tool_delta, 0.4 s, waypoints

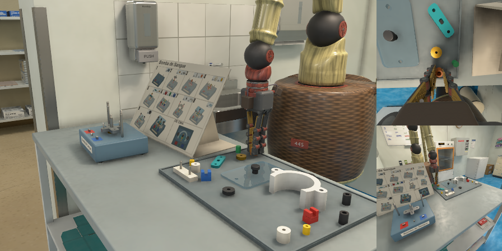R 201 365 1025, 0 100 0, -55 0 84, 18. Camera 401, 0 28 96, 100 0 0

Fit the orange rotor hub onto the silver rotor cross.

R501499353500500500491
